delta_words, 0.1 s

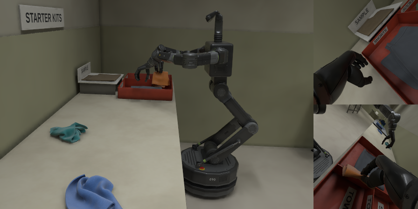R 51 449 2478, -1 99 -15, -2 -15 -99, 0, tips 14 37 124, 23 50 126, 8 52 127, -13 48 122, -28 49 109. L -91 440 2073, -8 100 3, 94 8 -33, 40, tips 15 -19 124, 21 -74 125, 4 -74 125, -13 -75 122, -27 -77 109. Base. Camera 602, 1 29 96, 100 -4 0

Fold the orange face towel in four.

R right 1 down 27 away 21 tipnear 1t505532484i495479490m497487493r500501500l500500500 L right 0 open 1t500500500i500500500m500499500r500500499l500500500 B500500500
